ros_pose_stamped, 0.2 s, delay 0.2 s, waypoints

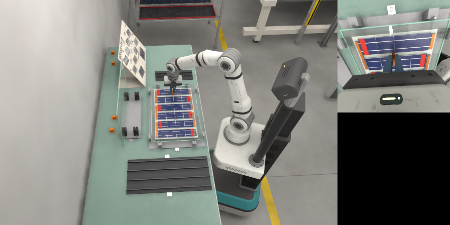R 520 -125 70, 0 0 -100, -94 -35 -1, 7. Base. Camera 203 972 1322, 18 -58 -79, -95 -30 0
pose: {position: {x: 0.5205, y: -0.1252, z: 0.0699}, orientation: {x: -0.822, y: 0.569, z: -0.001, w: 0.003}}
gripper: {position: 0.0071}
base: {forward: 0.0000, left: 0.0000, turn_left: 0.000}

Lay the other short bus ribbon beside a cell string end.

pose: {position: {x: 0.4872, y: -0.0859, z: 0.0707}, orientation: {x: -0.820, y: 0.573, z: 0.003, w: 0.003}}
gripper: {position: 0.0046}
base: {forward: 0.0002, left: 0.0000, turn_left: 0.000}
